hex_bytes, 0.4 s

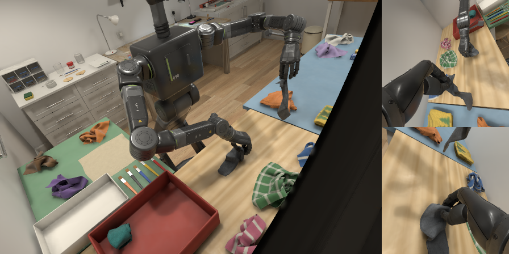R 99 775 713, -4 100 -1, 96 4 26, 2, tips 16 43 122, 21 59 125, 4 60 124, -12 56 122, -27 58 110. L 330 531 897, -3 100 -8, 38 9 92, 0, tips 15 -45 124, 25 -47 125, 5 -49 126, -13 -47 122, -28 -49 110. Base. Camera 1619, -11 64 76, 99 17 0

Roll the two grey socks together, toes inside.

80280176F7B08067FFFF58008008008037F28017FF7F28018007F48007FF7F4800800800800800800800FFF800800800800800800800800800800800800800800800800800800
